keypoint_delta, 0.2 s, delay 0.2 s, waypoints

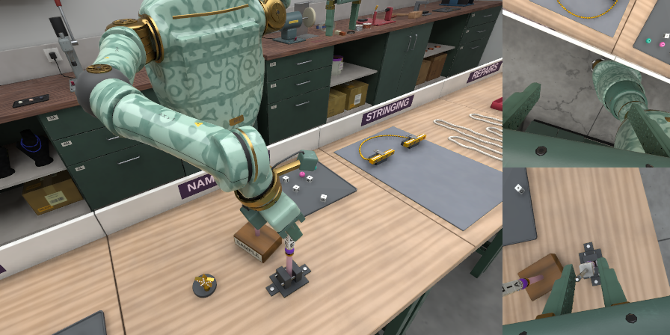R 43 388 341, 37 91 21, 50 0 -87, 29. L 277 170 964, 0 100 0, -78 0 -63, 110. Base. Camera 564, -4 59 81, 100 7 0

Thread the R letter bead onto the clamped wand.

R516482510501500500500500499 L500500500 B500500500
